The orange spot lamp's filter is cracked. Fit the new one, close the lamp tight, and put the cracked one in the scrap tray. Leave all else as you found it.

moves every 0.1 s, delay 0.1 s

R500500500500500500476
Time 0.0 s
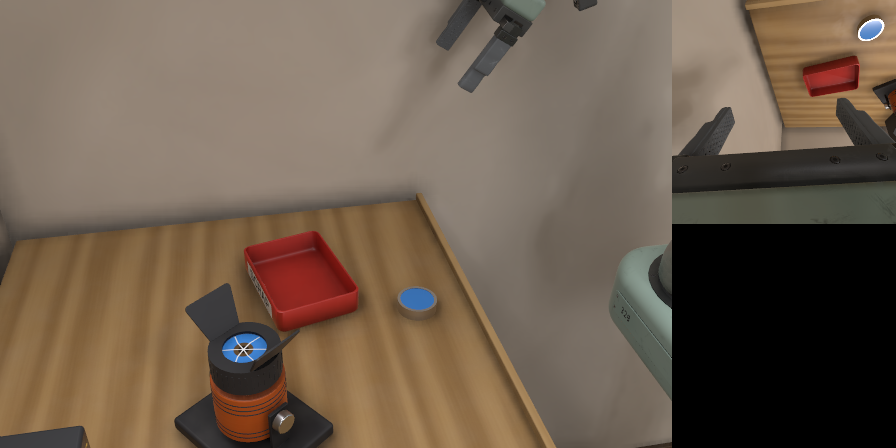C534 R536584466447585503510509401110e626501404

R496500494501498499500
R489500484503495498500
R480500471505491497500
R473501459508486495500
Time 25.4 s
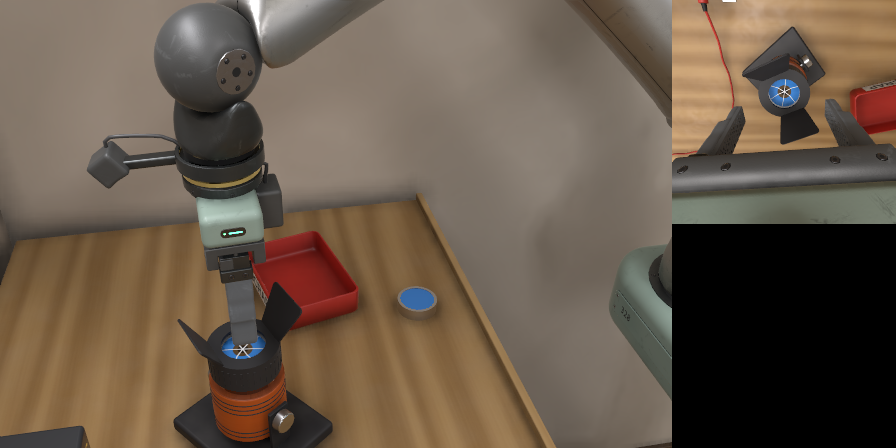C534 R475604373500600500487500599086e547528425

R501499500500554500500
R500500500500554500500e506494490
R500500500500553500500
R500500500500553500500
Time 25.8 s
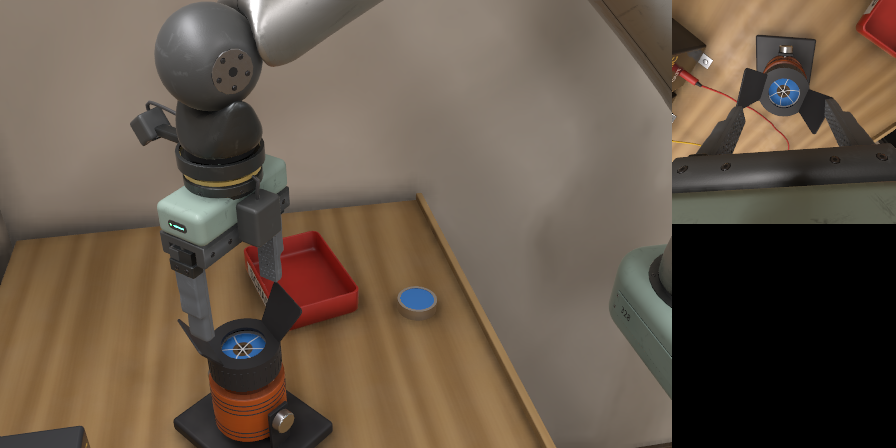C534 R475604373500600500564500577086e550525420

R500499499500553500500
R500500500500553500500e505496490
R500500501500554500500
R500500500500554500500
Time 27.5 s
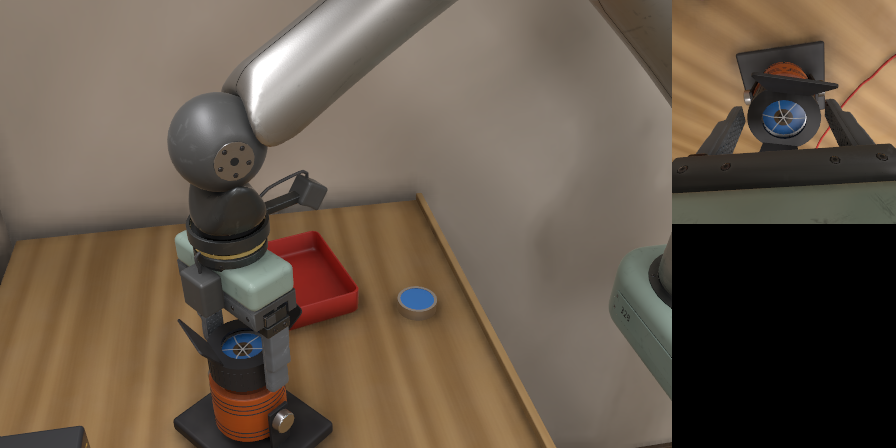C534 R475621373500600500570500429086e549525408

R500500500500500500460
R500500500500500500490
R500500500500493500490
R500500500500481500490
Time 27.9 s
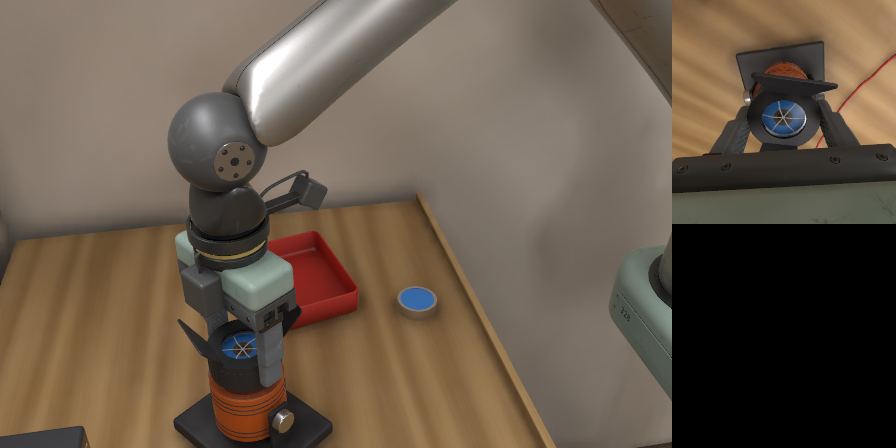C534 R475621373500600500571500430068e549525408

R500500500499468500500
R500500500499456500500e496503514
R500500500499450500500
R500500500499448500500
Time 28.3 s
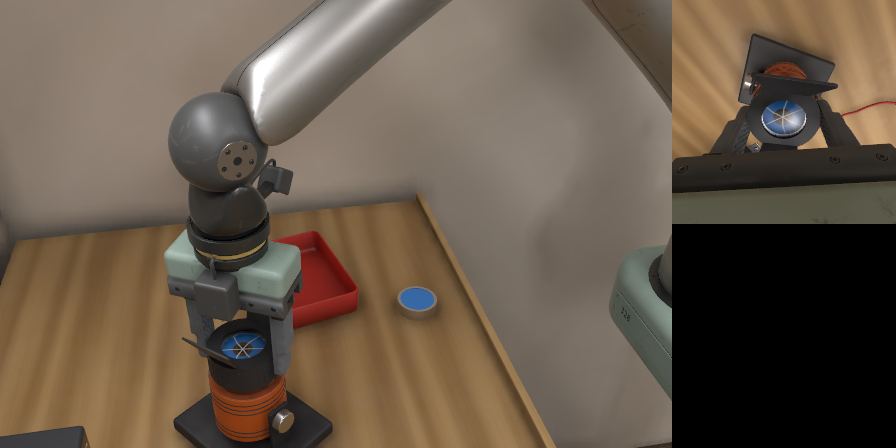C534 R475621373500600500597500477068e548526411

R500500500499447500500e494506516
R500500500499447500500
R500500500499447500500
R499500500499447500500e493509516
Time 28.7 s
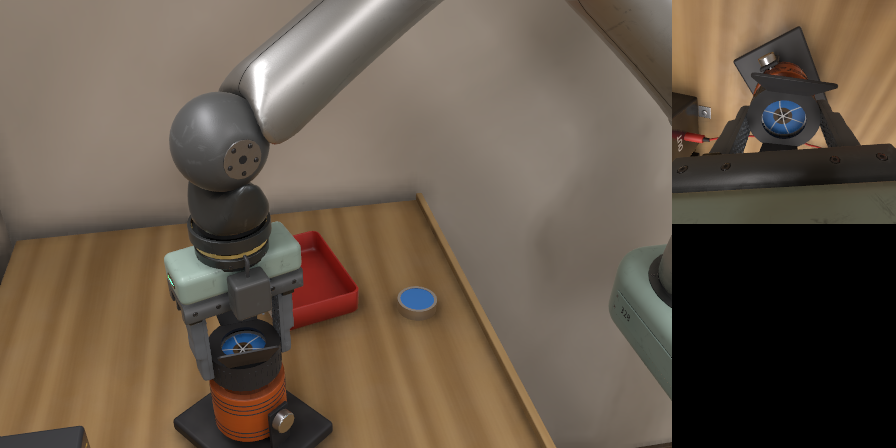C534 R475621373500600500584500555068e546528418

R499500500499447500500
R499500500500447500500e492510516
R499500500500447500500
R499500500500447500500
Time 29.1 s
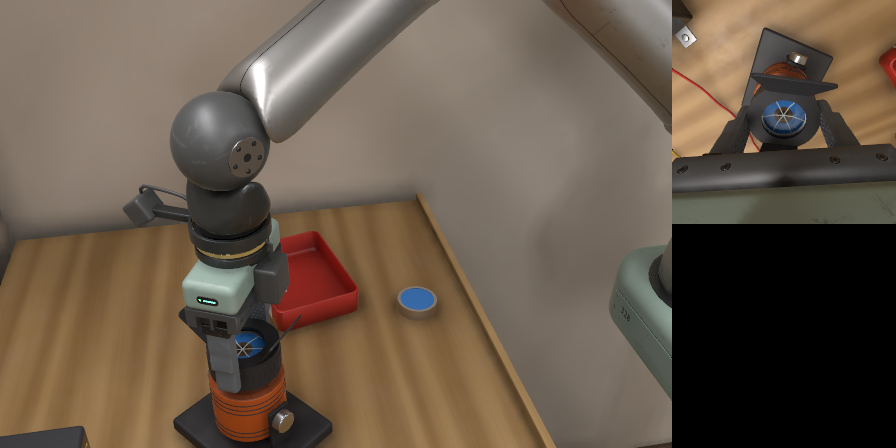C534 R475621373500600500518500598068e543532424

R499500500500447500500e493512514
R499500500500447500500
R499500500500447500500
R499500500500447500500e492514513
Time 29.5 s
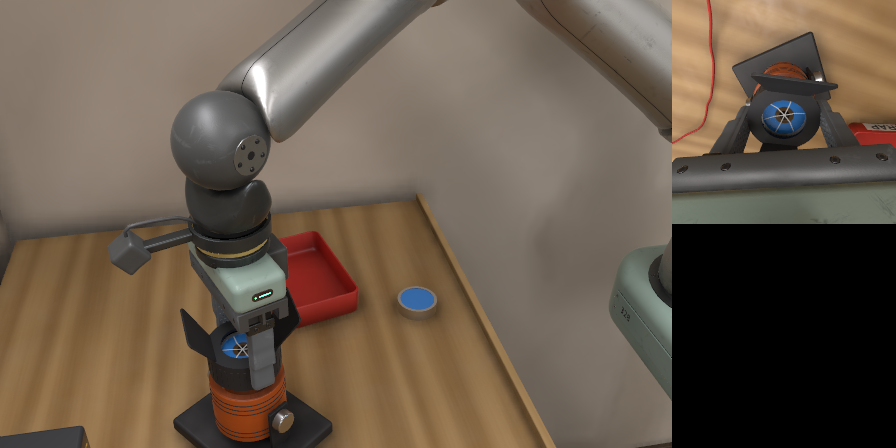C534 R475621373500600500441500581068e540536430

R499500500500447500500
R500500499500447500500
R500500499500447500500e493515510
R500500499500447500500
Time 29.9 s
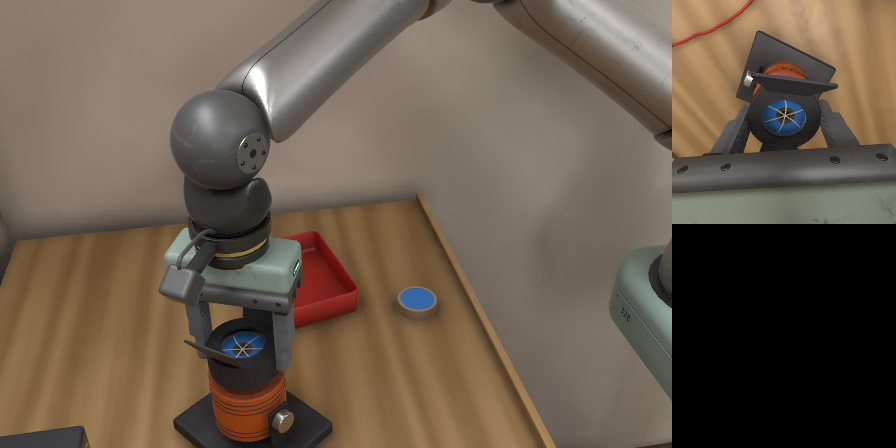C534 R475621373500600500401500513068e538542436

R500499500500447500500
R500499500500447500500e493515509
R500498500500447500500
R500498500500448500500
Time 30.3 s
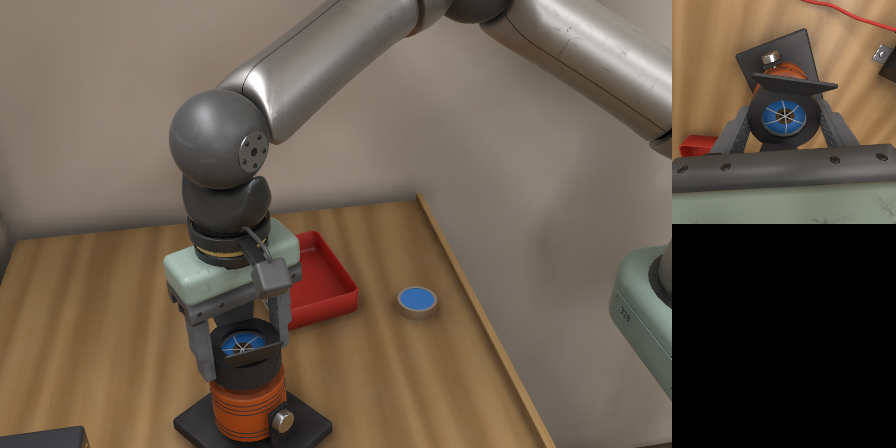C534 R475621373500600500423500437068e535548440

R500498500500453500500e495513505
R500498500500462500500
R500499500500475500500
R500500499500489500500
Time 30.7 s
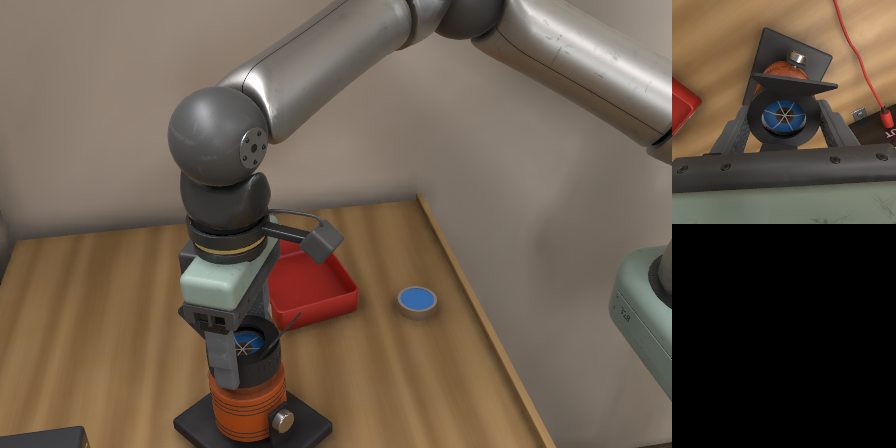C534 R475620373500600500476500403068e533554442

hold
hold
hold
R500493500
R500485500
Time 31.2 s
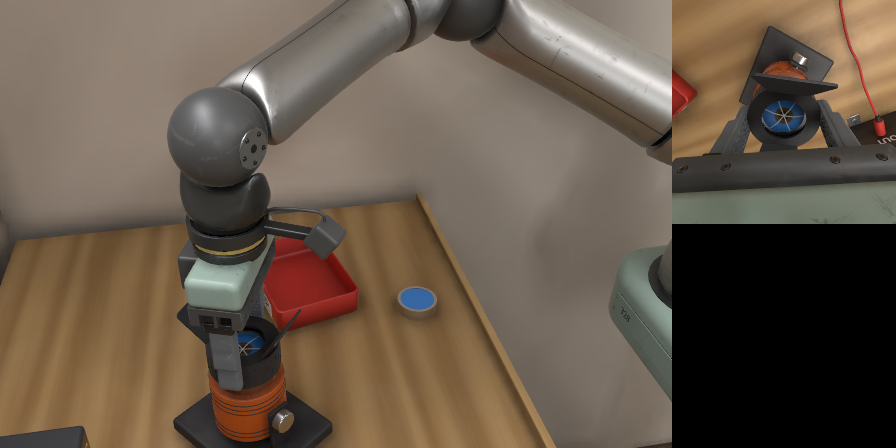C534 R475620373500600500481500402068e533554442

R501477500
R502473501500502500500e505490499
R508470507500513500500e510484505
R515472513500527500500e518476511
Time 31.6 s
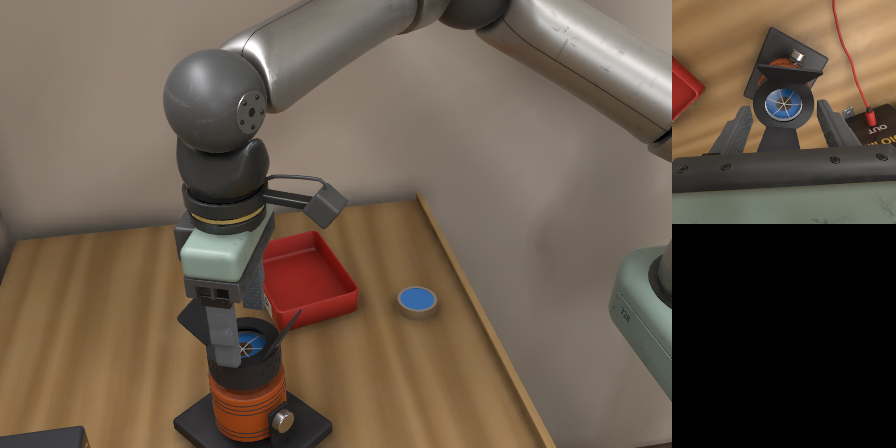C534 R475611373500600500480500402069e534550442

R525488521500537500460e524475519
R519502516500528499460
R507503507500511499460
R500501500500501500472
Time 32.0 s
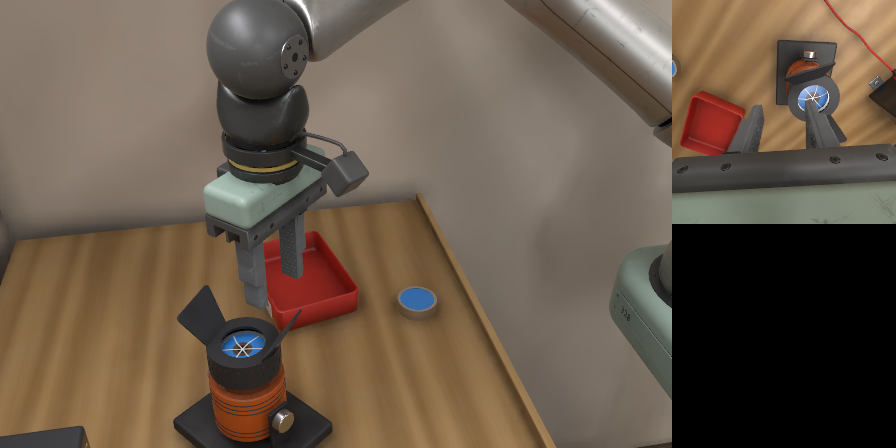C534 R483605380500600500441500420028e543541448

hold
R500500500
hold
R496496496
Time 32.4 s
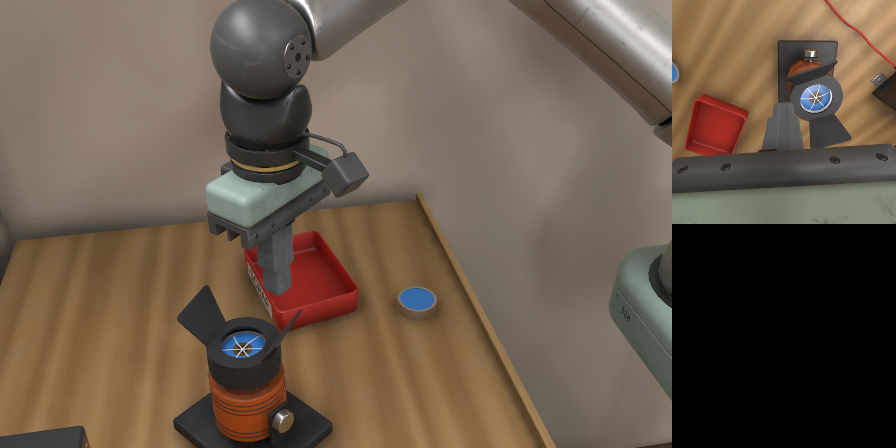C534 R483605380500600500440499420000e543541448

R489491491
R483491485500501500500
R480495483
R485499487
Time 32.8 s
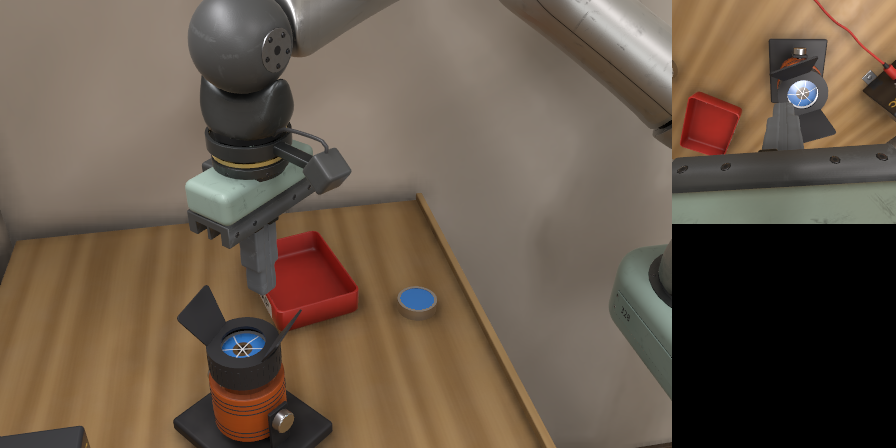C534 R479602376500600500439500421000e540542443

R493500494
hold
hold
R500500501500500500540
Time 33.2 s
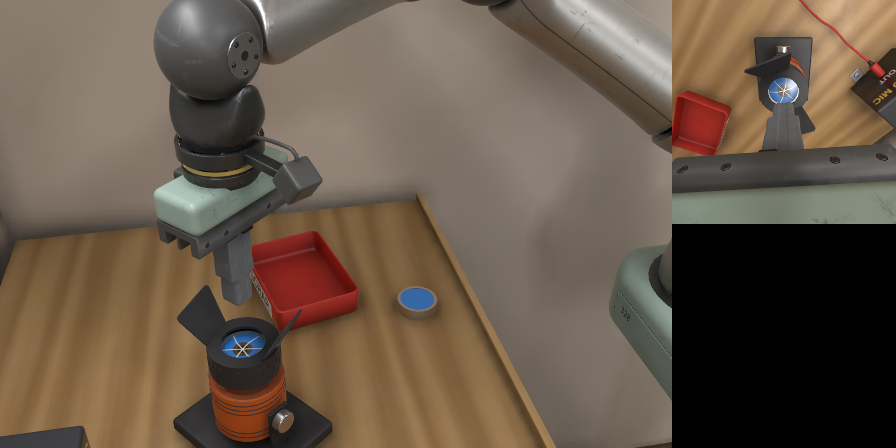C534 R475602373500600500439500421000e537543439

R500500501500500500540
R500500500500500500540
R500500500500500500540
R500500500500500500534
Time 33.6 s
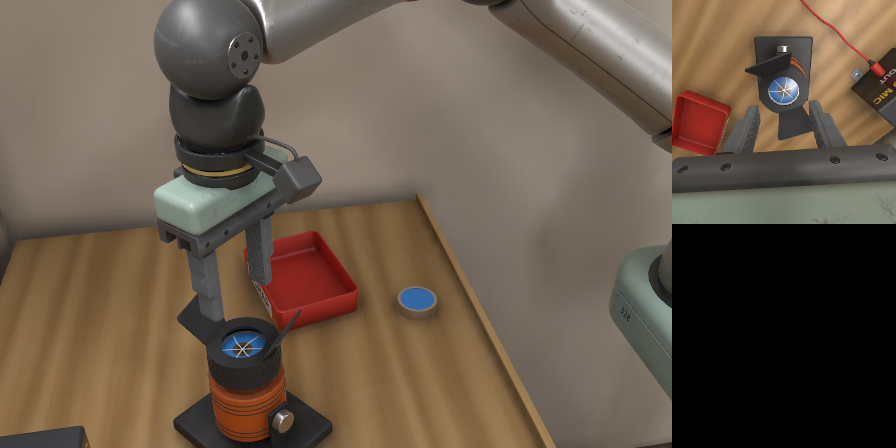C534 R475602373500600500439500421052e538543439

hold
hold
R500509500
R500524500501500500500
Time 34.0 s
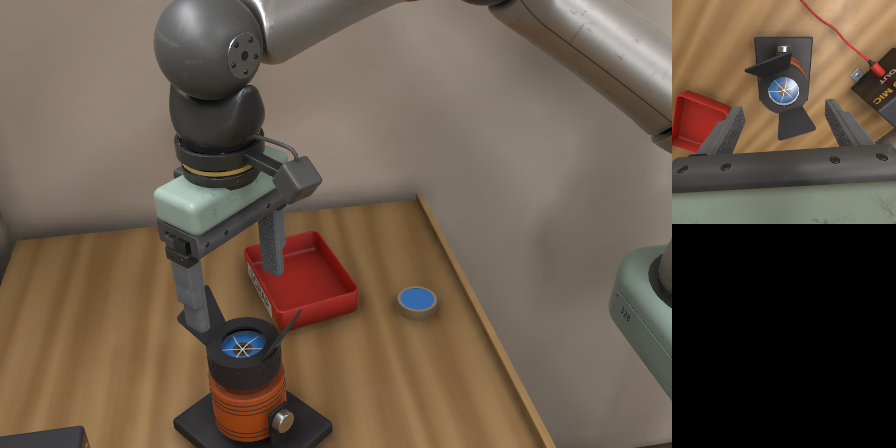C534 R475602373500600500439500421086e538543439

R500535501e493514505
R500537500e492517506
R500530501
R500520500
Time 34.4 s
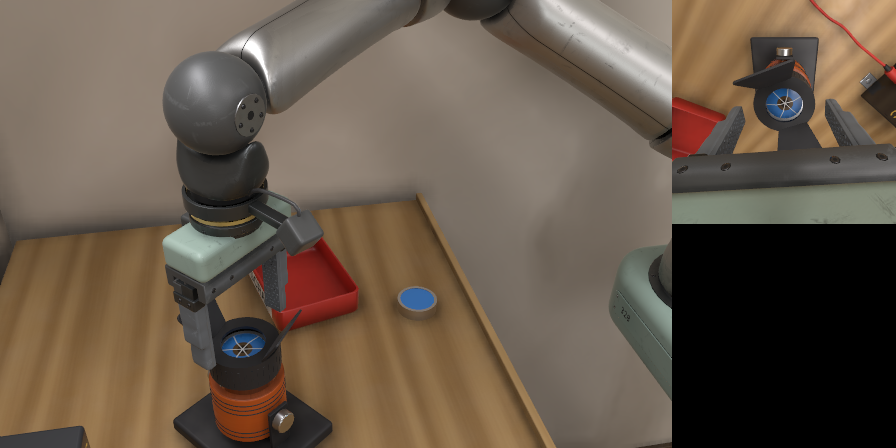C534 R475615373500600501439500421086e535548440

R500511500
hold
hold
R500499500500500500460
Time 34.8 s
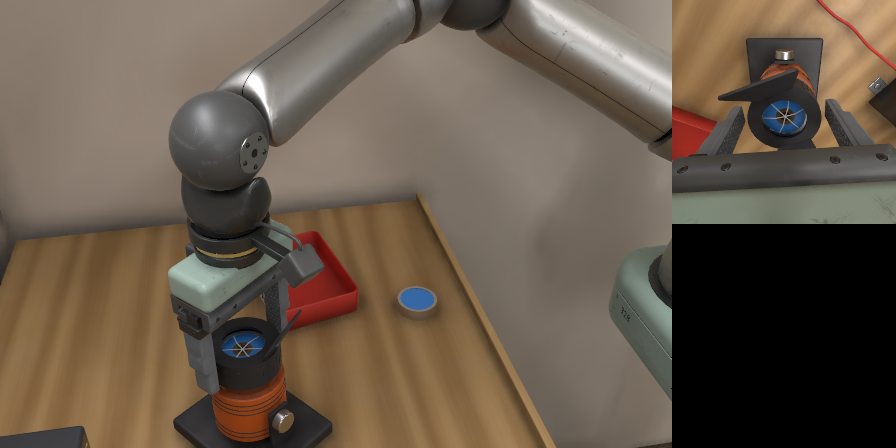C534 R475621373500600501439500421086e534551441

R500500500500500500460
R500500500500500500460
R501500500500500500490
R501500500500500500490
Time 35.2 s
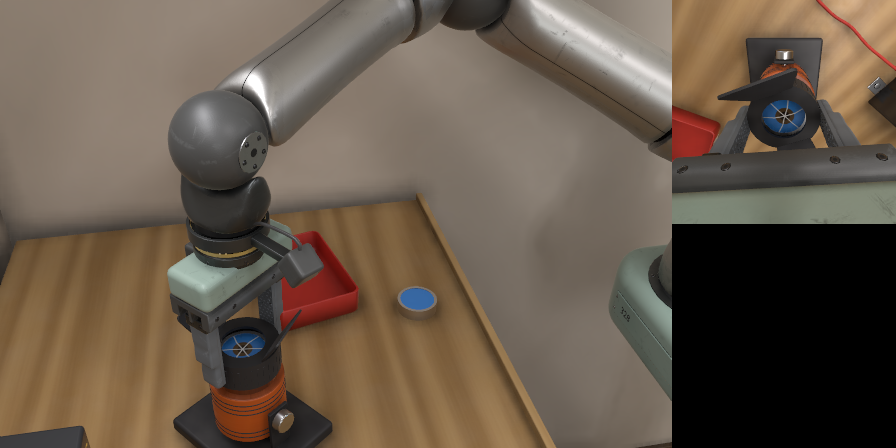C534 R475621373500600501439500421068e534550441

R501500500500500500490
R501499500
hold
R501498501
R501497501
hold
R501496500
hold
R500499500
hold
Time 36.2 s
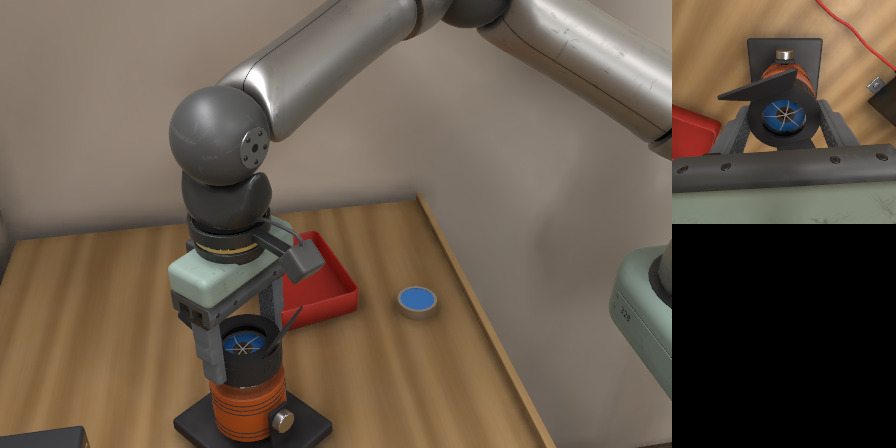C534 R475620373500600501439500421068e534550441

hold
R500495500
R500488500
R500480500
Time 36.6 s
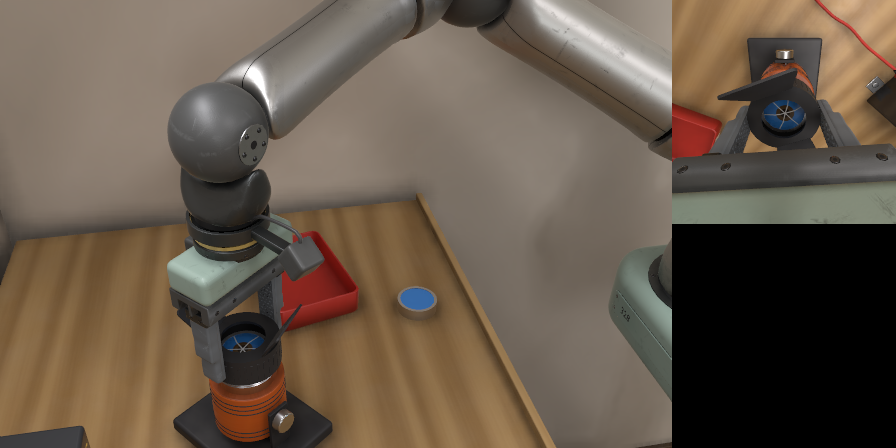C534 R475619373500600501439500421068e534550440

R500475500
R505471504500508500500e509487502
R512468510500521500500e516480507
R521480518500533500500e524474514
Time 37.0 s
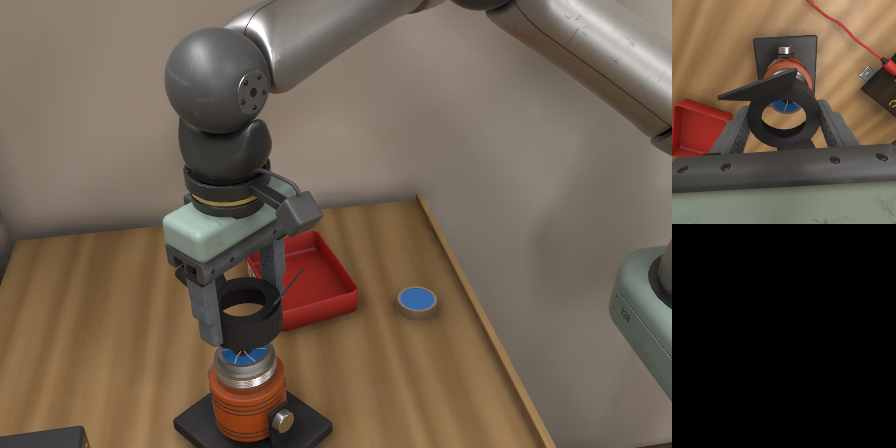C534 R477607375500600501432500427068e537545440

R530501524500541500500e529473521
R531518526500545500500e530476520
R529526524500547500500e527479513
R525530520500547499500e522482507
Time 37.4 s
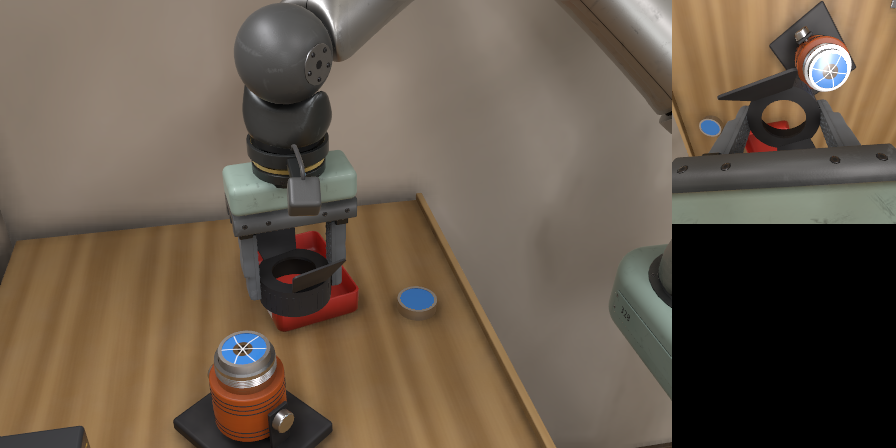C534 R489609384499600501402499482068e549534448

R522532518499546499500e518484502
R520536517499546500500e513487498
R518541515500546500500e507491494
R514543512500542500500e499497491
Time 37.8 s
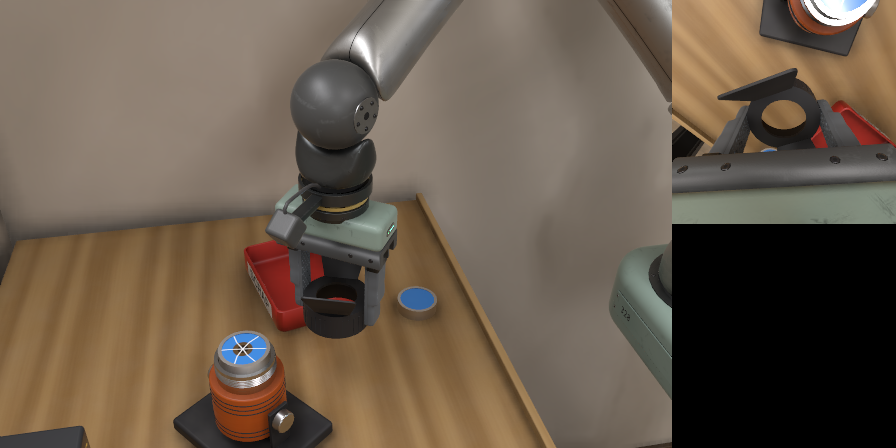C534 R499625392500600500414500550068e557526449

R509542508500535500500e492502491
R505535504500523500500e489506493
R502527501e488509496
R501518500
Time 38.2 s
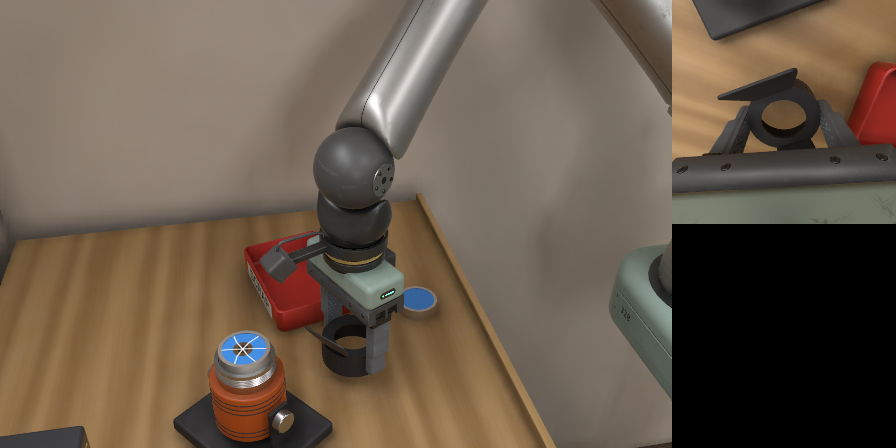C534 R502642395500600500444500583068e554527445

R500511500500500500500
R500506500
hold
hold
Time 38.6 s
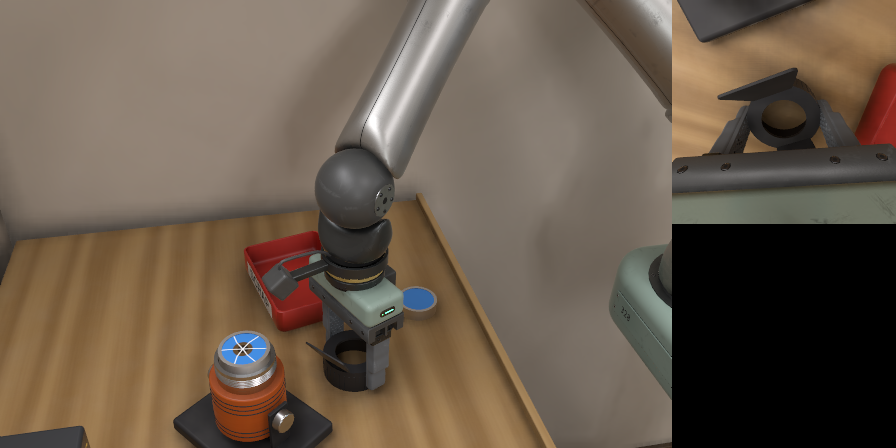C534 R502646395500600500444500583068e552530445

R500501500500500500516
hold
hold
hold
R499497500
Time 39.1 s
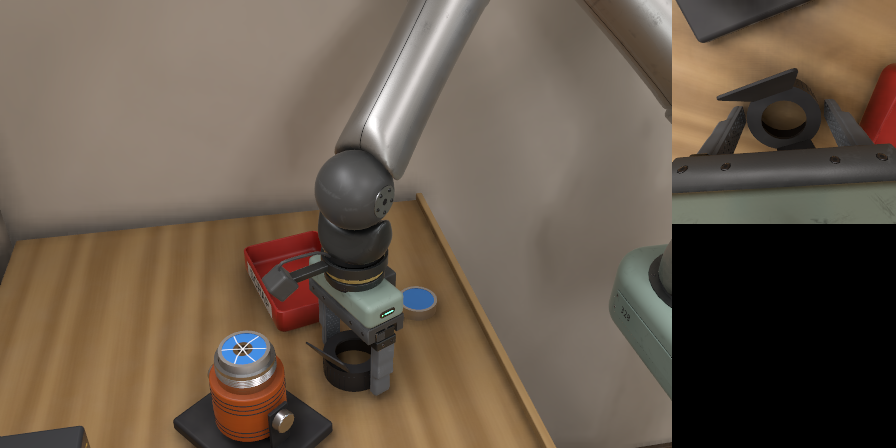C534 R502646395500600500444500583084e551530445

R499486500
R499473500500501502500
R496461497498503506500
R491455493496506511500e534473497
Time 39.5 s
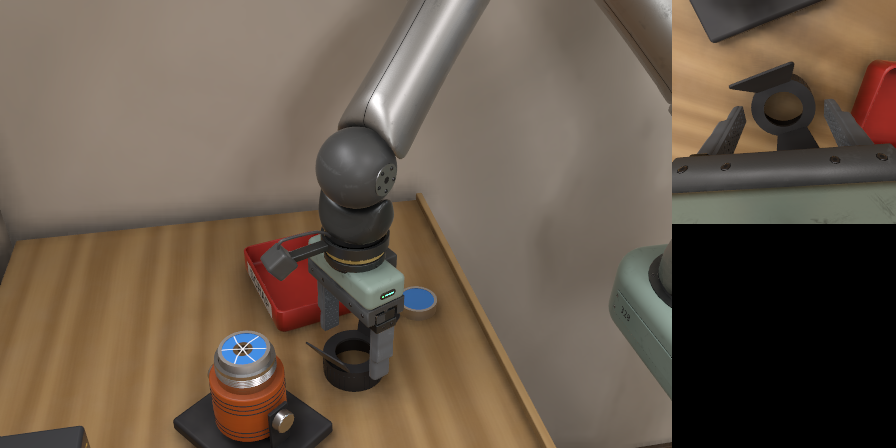C534 R502638395498600499445499583084e555526444

R484453487494509516500e535474492
R476455481493510518500
R468461475491510519500
R463468471490510519500
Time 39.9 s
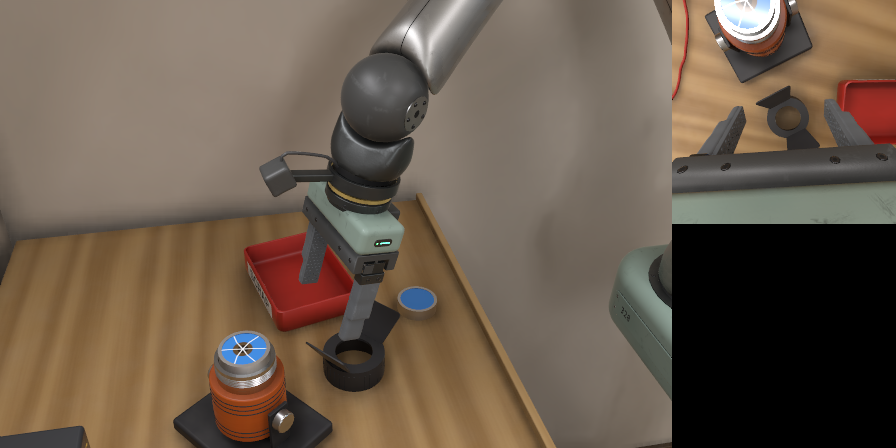C534 R493618388473596492457495590084e569515440

R461477468490509518500
R462487468491508515500
R471499475494505511500
R482506485496503507500
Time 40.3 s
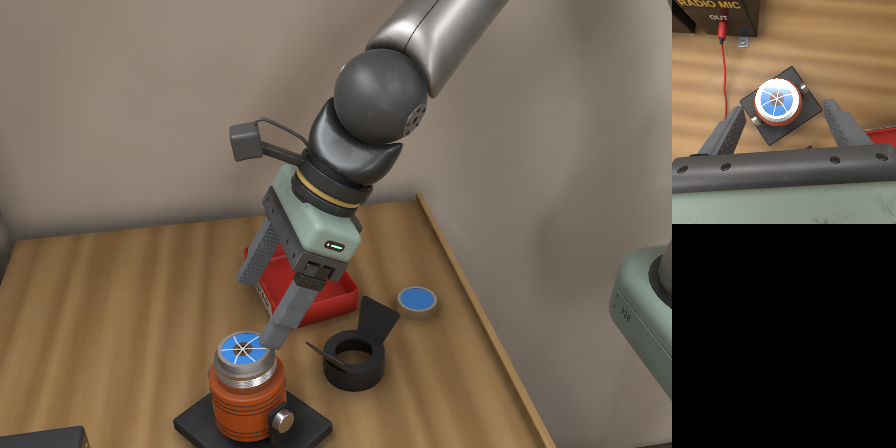C534 R477609375449585485470499595084e570511429

R492506494
hold
hold
hold
R500500500
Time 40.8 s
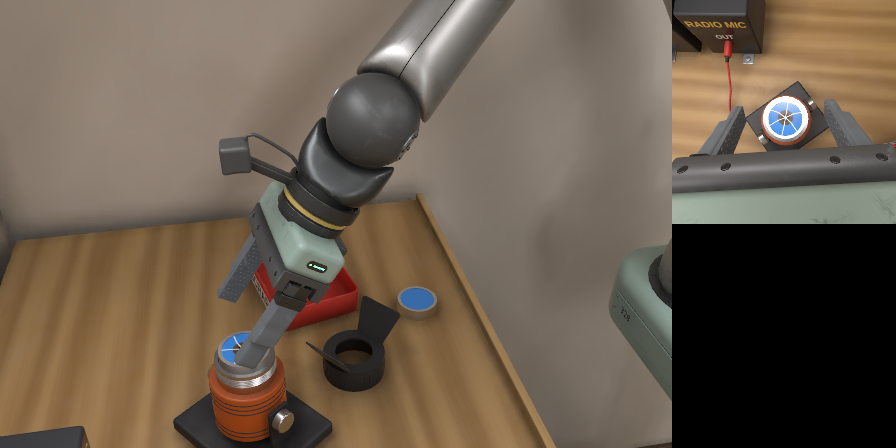C534 R473611373445582484472500596084e568512424

hold
R500502500500500500482
R500510500e495502498
R500517499e492504495
R500517499e492504493
R500512500e495502495
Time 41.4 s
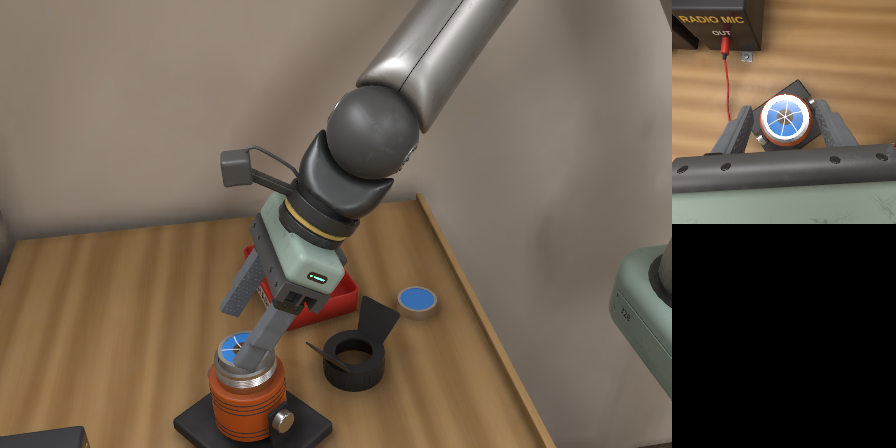C534 R473615372445582484472500596066e566513423

Re498501497
R500501500
hold
hold
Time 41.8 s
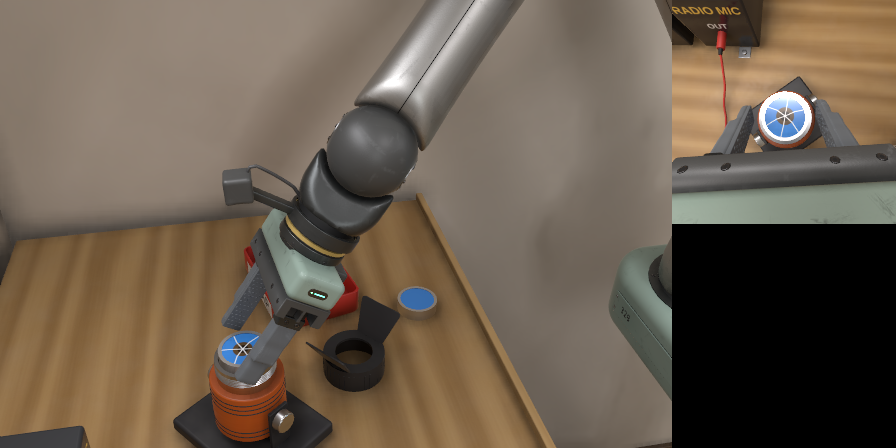C534 R474618372445582484472500596066e564514422

R500500500500500500460
R500500500500500500460
R500500500500500500460
R500500500500500500490
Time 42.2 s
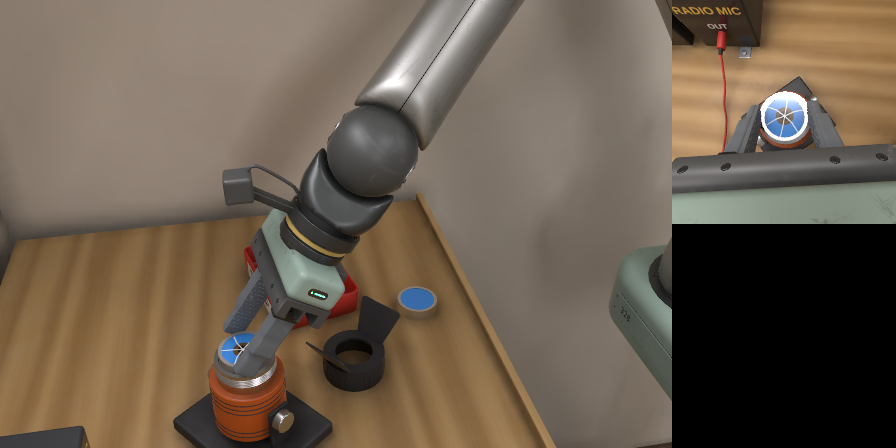C534 R473618372445582484472500596048e564514422

R500499500500500500490
R500496500500500500490
R500491500
R500485500
R500481504500501500500
